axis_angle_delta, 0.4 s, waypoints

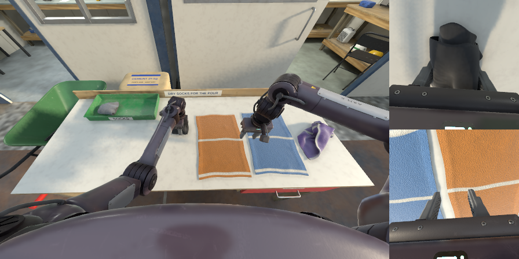R 462 -256 960, 9 0 -100, 4 100 1, 50. L 598 82 835, 2 0 -100, 100 -4 2, 65. Base. Head 0 54. Camera 129 -2 1483, 58 0 -82, 0 -100 0

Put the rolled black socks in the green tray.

left position: -0.1 0.0 0.0; rotation: 0.65 0.76 0.03 0.2; gripper: 4.9
base: 0.0 0.0 0.0
